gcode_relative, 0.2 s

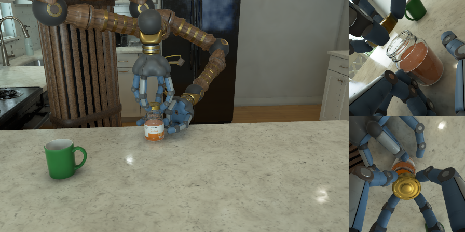R 511 -126 139, 1 0 -100, 30 -95 0, 52, tips 0 -38 178, 37 0 178, 1 34 178, -35 0 178. L 533 -98 44, 21 -95 -23, -97 -23 5, 112, tips 0 100 182, -25 0 110, 1 -32 179, 17 0 147. Camera 1245 -858 468, -61 71 -34, 76 65 0

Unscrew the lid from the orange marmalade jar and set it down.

T1 G91 G1 X12.8 Y-34.6 Z2.5 A0.0 B0.2 C-4.0 S37.3
T1 M100 (index) -0.9 -0.5 -0.9
T2 G91 G1 X0.1 Y1.8 Z0.5 A0.0 B0.0 C0.0 S117.8
T2 M100 (thumb) 0.0 1.7 -1.1
